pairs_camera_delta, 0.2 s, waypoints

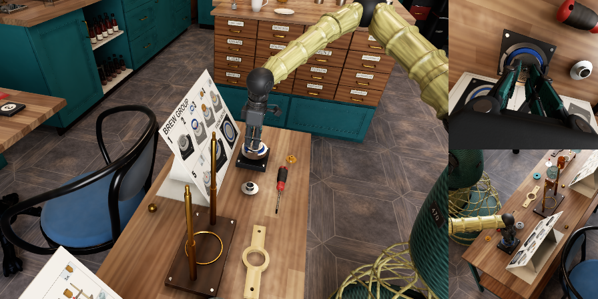R 102 -31 1050, -4 78 63, -26 60 -76, 20. Camera 718, 3 -78 -63

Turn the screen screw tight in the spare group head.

position x=+0 y=+3 z=-3 rotation rx=+1.3 ry=-18.5 rz=-15.1
